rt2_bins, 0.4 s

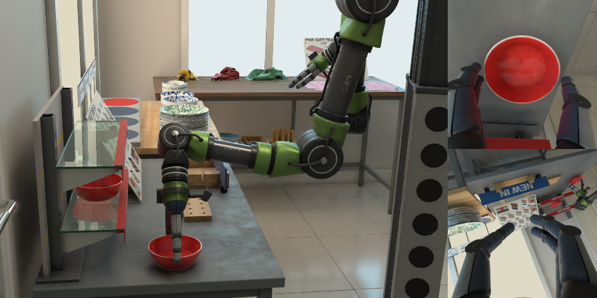R 273 -431 265, 64 55 -54, -47 83 29, 26, tips 0 -22 146, 12 21 146, -12 21 146. L 472 388 11, 0 0 -100, -33 94 0, 126, tips 0 75 146, 12 -74 147, -12 -74 147. Base. Camera 130 1567 591, 19 -94 -28, -98 -20 2

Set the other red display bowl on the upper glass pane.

0 128 128 128 128 128 128 204 128 128 128 128 128 128 128 128 128 128 128 127 128 129 128 7 128 123 128 128 133 128 128 133 128 128 128 128
